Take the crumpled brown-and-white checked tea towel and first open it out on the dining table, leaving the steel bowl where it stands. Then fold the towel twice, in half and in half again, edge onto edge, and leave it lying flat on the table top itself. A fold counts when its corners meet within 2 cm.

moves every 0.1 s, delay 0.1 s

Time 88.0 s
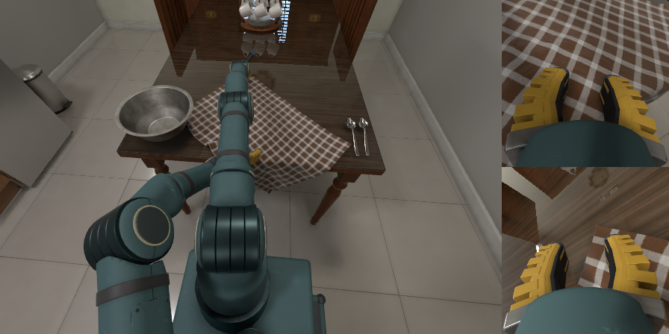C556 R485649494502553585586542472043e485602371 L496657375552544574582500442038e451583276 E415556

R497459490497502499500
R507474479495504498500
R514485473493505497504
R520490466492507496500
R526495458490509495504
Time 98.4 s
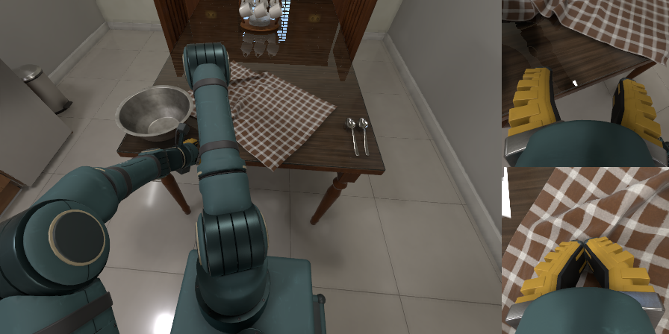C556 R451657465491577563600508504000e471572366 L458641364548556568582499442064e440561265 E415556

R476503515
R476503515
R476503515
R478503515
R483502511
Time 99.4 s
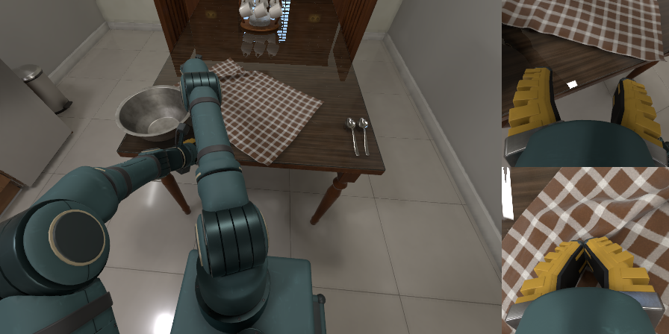C556 R437657473491577564600508504000e465588368 L458641364548556568582499442064e440561265 E415556

R506469499
R519460494499501500500
R532465487498503500500
R542480483497505500500
R548494479495506500500
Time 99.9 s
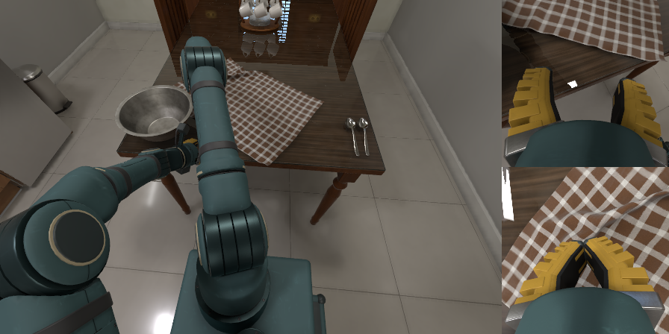C556 R449642468494578562600508500000e473567364 L458641364548556568582499442064e440561265 E415556

R550501478495506499500
R552502478495507499500
R551502477495507500500
R551502478495506500500
R550502478495506500500
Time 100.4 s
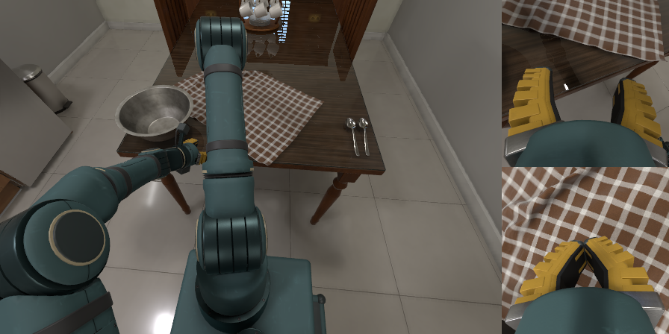C556 R474642457500583556599507488000e482556361 L458641364548556568582499442064e440561265 E415556

R551502477495507499500
R550502478495506500500
R552503478495506500500
R552503478495507500500
R549502477495507499500
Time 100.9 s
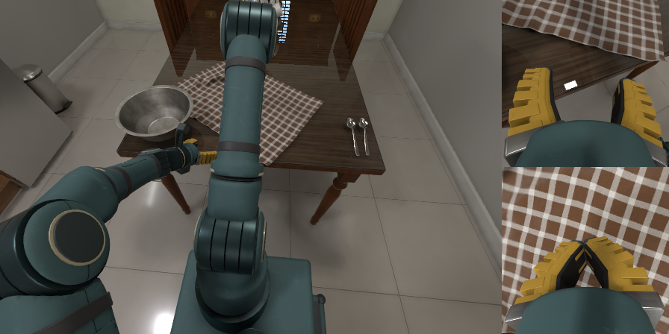C556 R501644445507587548597506476000e496548356 L458641364548556568582499442064e440561265 E415556

R550502477495506499500
R550502478496506500500
R552503478495507500500
R549503478495506500500
R545506480496505500500
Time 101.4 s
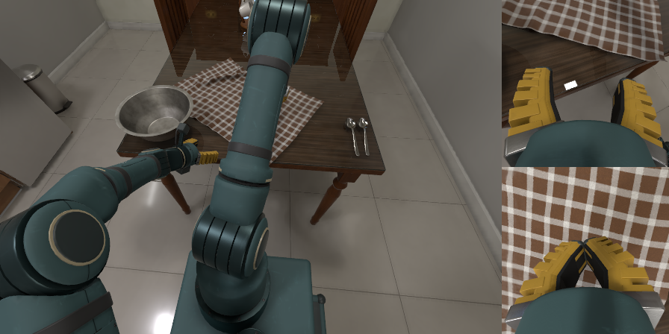C556 R528645432513591539593503464000e508545351 L458641364548556568582499442064e440561265 E415556

R541511482497505500500
R531518487497504499500
R519523492
R510526496
R507525498
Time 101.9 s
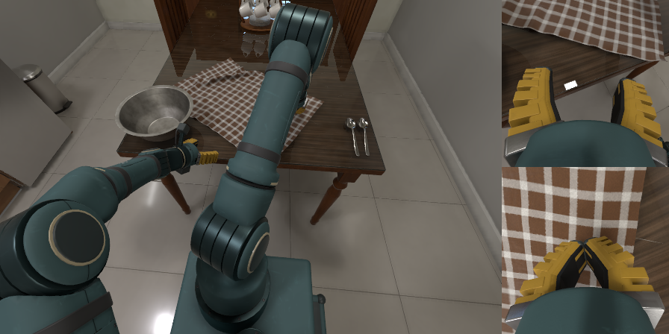C556 R545655425515593534591500459000e519550351 L458641364548556568582499442064e440561265 E415556

R503516499
hold
R500505499
hold
R500504499
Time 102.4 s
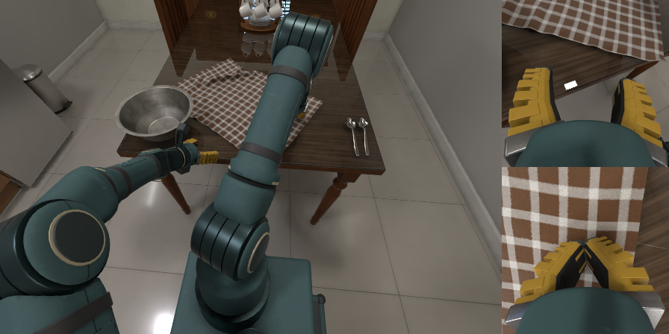C556 R545658425515592535591500459000e520552352 L458641364548556568582499442064e440561265 E415556

R500503499
R502503499
R508502497
R516502494
R521502493
R523502493
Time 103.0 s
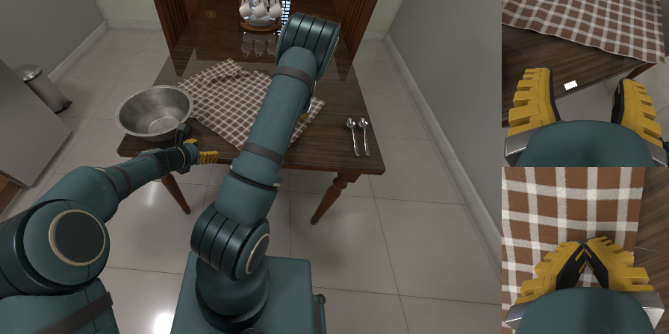C556 R551658423515593534591500459000e524552350 L458641364548556568582499442064e440561265 E415556

R522501493
R523502493
R522502493
R520502494
R512502496
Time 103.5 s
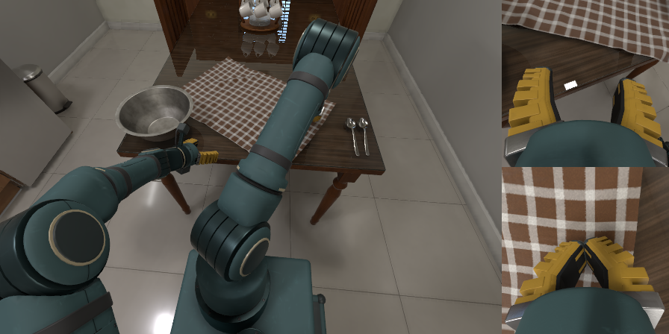C556 R562658419515593535591500459000e531553347 L458641364548556568582499442064e440561265 E415556

hold
hold
hold
hold
R498488501499501499500
R494473502
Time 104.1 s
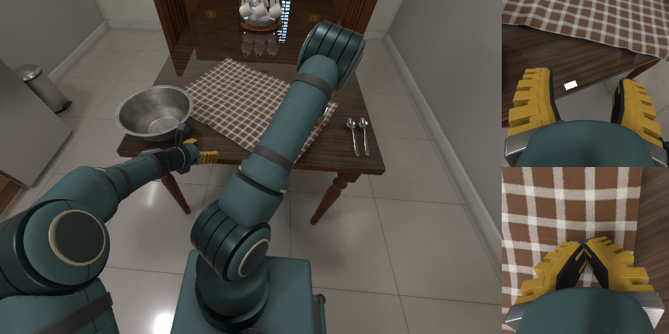C556 R563657419516593534591500458000e532553346 L458641364548556568582499442064e440561265 E415556

R487460501500501500500
R482460496499502501500
R472469491498502502500e474471490
R461480487497503503500
R454490485497504502500
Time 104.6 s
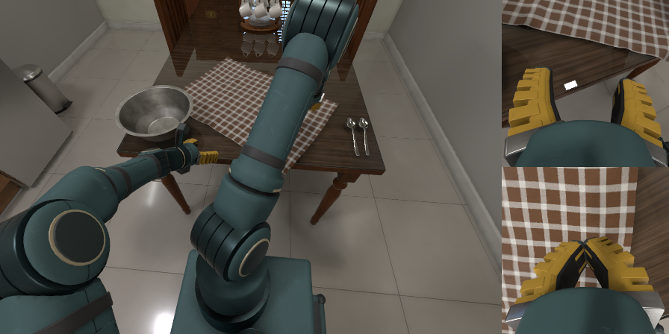C556 R552640417515594532590500456000e523541342 L458641364548556568582499442064e440561265 E415556

R454495484496505502500
R452497484496505502500
R453497484496505502500
R454497484496505502500
R454498483496505502500
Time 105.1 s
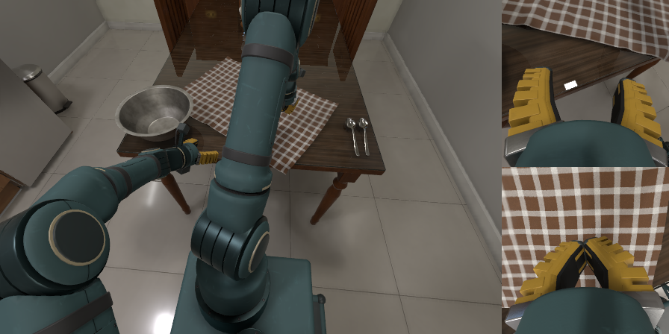C556 R525637408514596524585500447000e504529338 L458641364548556568582499442064e440561265 E415556

R454498484496505502500
R454497485496505502500
R459497486497504502500
R468498488497503502500
R480499493
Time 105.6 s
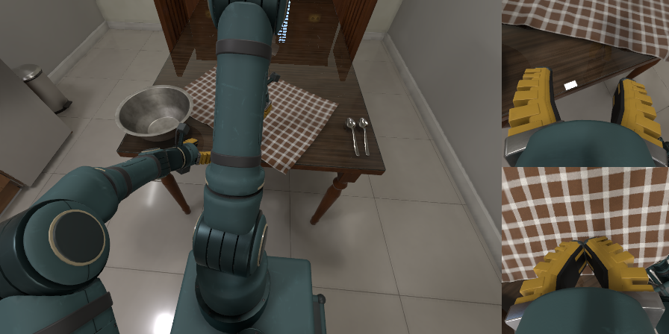C556 R504635401513598518580500441000e496526335 L458641364548556568582499442064e440561265 E415556

hold
hold
hold
hold
R499510500
R498521499
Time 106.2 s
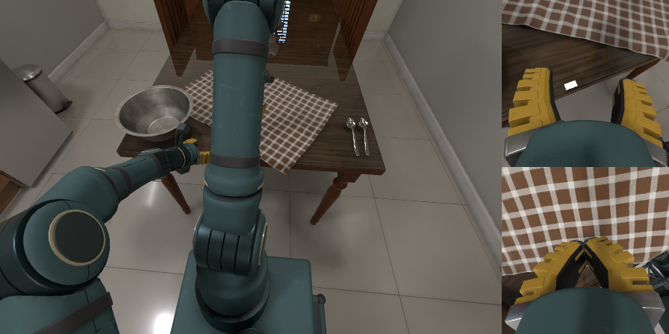C556 R501635399512598516580500440000e495525335 L458641364548556568582499442064e440561265 E415556

R497527499500501500500
R497527499
R497527499
R498528499
R498527499
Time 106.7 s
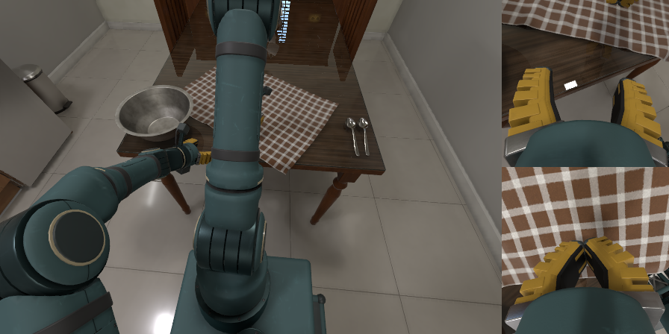C556 R499648399513598516579500439000e494531342 L458641364548556568582499442064e440561265 E415556

R498524499
R499514499
R499505500
hold
hold
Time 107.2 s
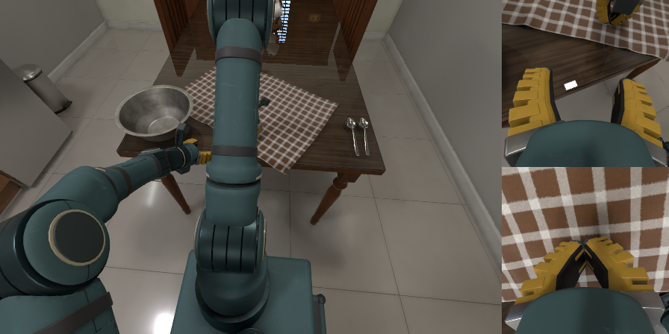C556 R499658399513598516579500439000e493537348 L458641364548556568582499442064e440561265 E415556

hold
hold
R500501498
R499502491
R499502483
R499502477
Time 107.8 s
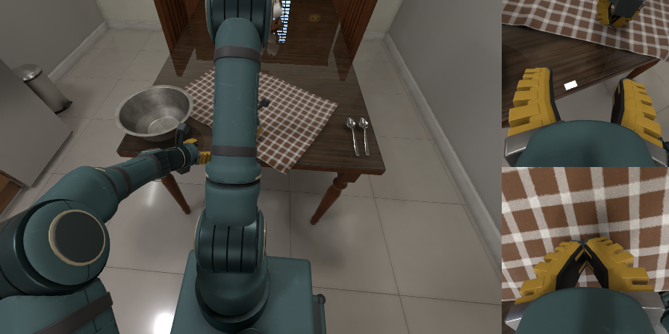C556 R498658396512598516579500439000e492537347 L458641364548556568582499442064e440561265 E415556

R499502476
R498502477
R498501477
R499501477
R499502478
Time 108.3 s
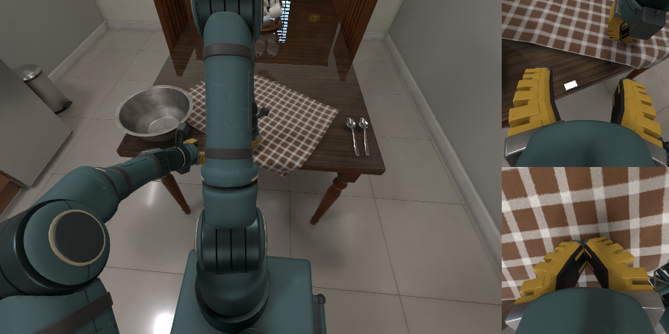C556 R497658384512598517579500439000e489533344 L458641364548556568582499442064e440561265 E415556

R499502486
hold
hold
hold
hold
hold
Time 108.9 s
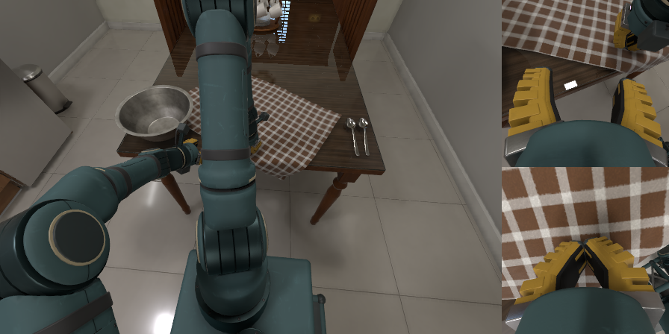C556 R497658380512598516579500439000e486531342 L458641364548556568582499442064e440561265 E415556

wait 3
R500501499
R500501496
R500501490
R499501487
hold
R500501497
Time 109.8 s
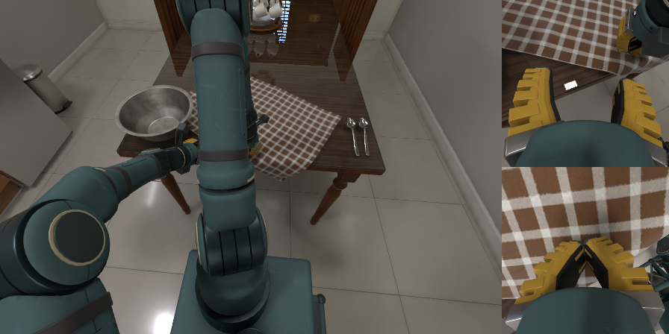C556 R497658376512598516579500439000e484530341 L458641364548556568582499442064e440561265 E415556

hold
hold
hold
R501497501499500502514
R501491502499499504500
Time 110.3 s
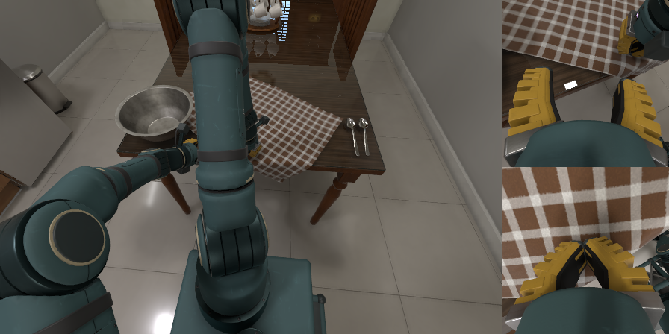C556 R497658376512598516579500439000e484530341 L458641364548556568582499442064e440561265 E415556

R503487503499499505500
R502486502499499505500
R502486502499499505500
R503481508500499505514e515491486
R507472519502499505500e509489484
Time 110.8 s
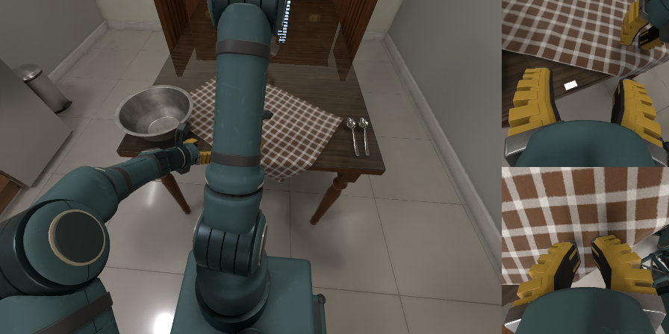C556 R498651377503599514580506441023e498525334 L458641364548556568582499442064e440561265 E415556

R511473531503499504503e508494490
R515484542503500502500e511505504
R516496548503500500500
R516501549503500499500
R516501549503500499504
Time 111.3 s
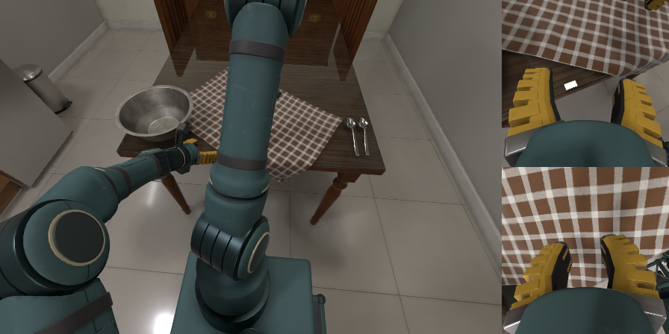C556 R504642394499598519580512441036e502526334 L458641364548556568582499442064e440561265 E415556

R516501548503500498500
R516502549503500498500
R516502549504501497500
R516501549504501497503
R515501549504501497500
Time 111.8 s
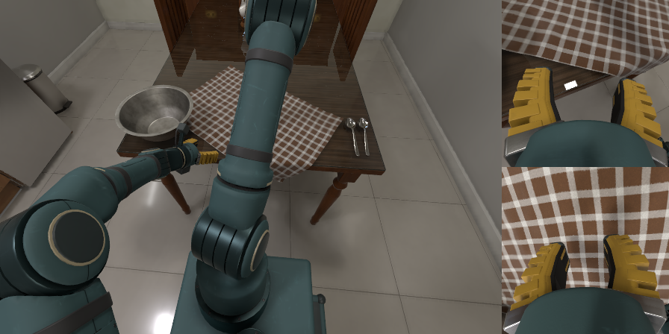C556 R514643423503597524580512442045e508541348 L458641364548556568582499442064e440561265 E415556

R516502549504502494500 L502502506500501500496
R515501548505503489500 L506505517500502501500
R515501549505503487504 L510508529500503501500
R515502548505503488500 L513510537499503500500
R513501538505503490500 L512509532499503500494
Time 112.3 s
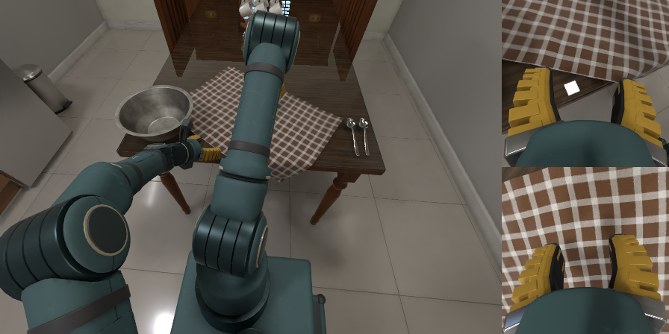C556 R523643448519593530579504439051e505560361 L461643372550556566580500440061e449571272 E415556

R505501518 L507504515e505519508
R500498504 L501500503e492506498
R501499504501500499500 L499500503501500500495e495505498
R506501518502500498500 L505504514500501500500
R508502526502500497500 L508506521500502501500
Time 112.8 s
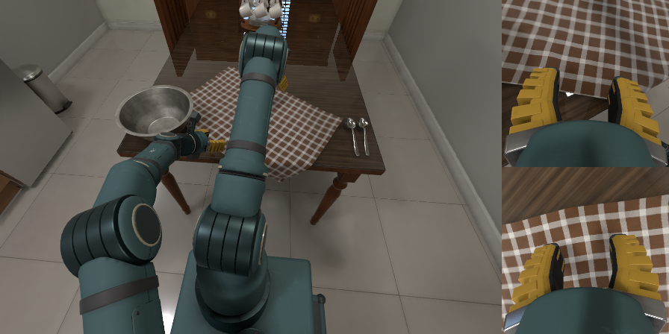C556 R525643457526591533578501437051e503565364 L464645379551557564578500438053e449577275 E415556

R505501517 L506504514
R502500505501501499500 L501501504500500500500
hold
R500500500
hold
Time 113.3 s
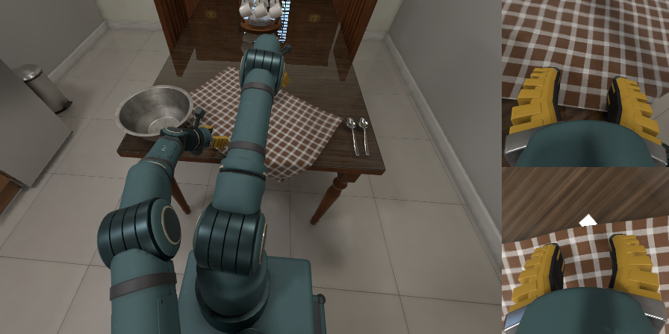C556 R528644463529589535577500437051e503574366 L466647384552557563577500437053e454585277 E415556

hold
R500500499
hold
R500507500 L501505501
R500515500 L502511502
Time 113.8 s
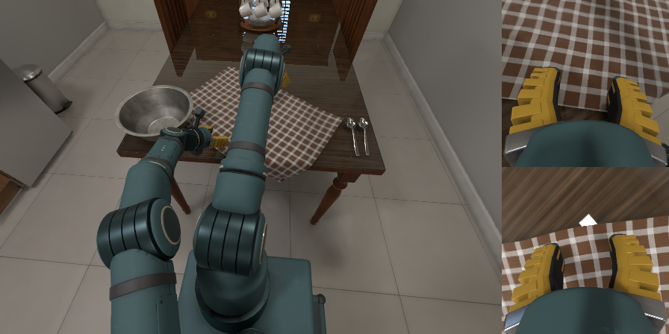C556 R527644463529589535577500437051e503574366 L466647384552557563577500437053e454585277 E415556

R500522500 L503516503
R500523501 L502517504
R500523500 L502517503e499521502
R500522500 L502516503e497521501
R499516500 L501511503
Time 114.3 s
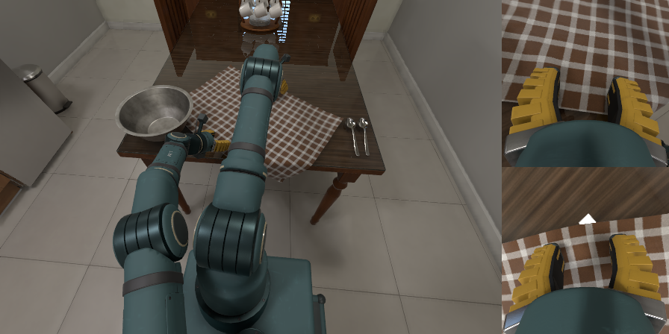C556 R527654463529589535577500437051e503580368 L467654386552557563577500437053e455593278 E415556

R499507501 L500505501
hold
hold
hold
L500503501
